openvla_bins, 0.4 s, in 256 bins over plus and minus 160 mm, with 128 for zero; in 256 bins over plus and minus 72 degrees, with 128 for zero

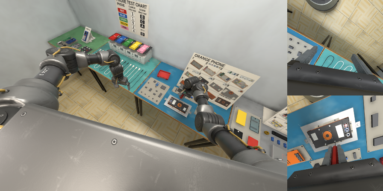R 330 15 855, -1 51 86, -77 -55 32, 16. L -179 -68 822, 0 51 86, -97 -22 13, 110. Base. Camera 840, 0 -51 -86

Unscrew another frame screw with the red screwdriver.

129 129 128 128 172 200 1 128 128 128 128 128 128 255 128 128 128
